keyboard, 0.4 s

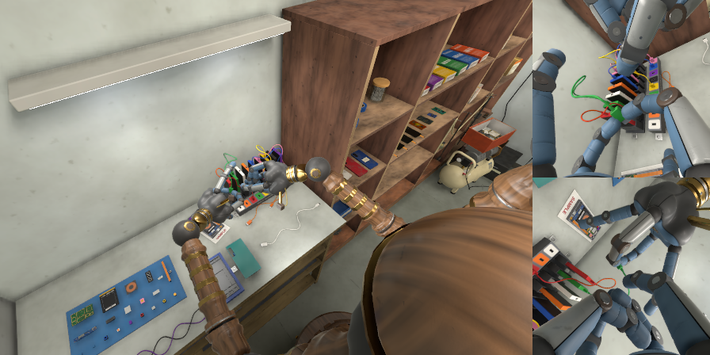R -94 717 624, -88 44 18, -32 -83 45, 0, tips 0 33 116, 17 0 179, 1 -8 151, -18 0 179. L -160 768 632, 37 34 87, 92 -1 -39, 10, tips 0 15 161, 116 0 177, 0 -15 161, -129 0 171. Base. Camera 1020, -2 74 67, 100 3 0

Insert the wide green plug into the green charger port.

R> a41 f18 w7 e2 L> x10
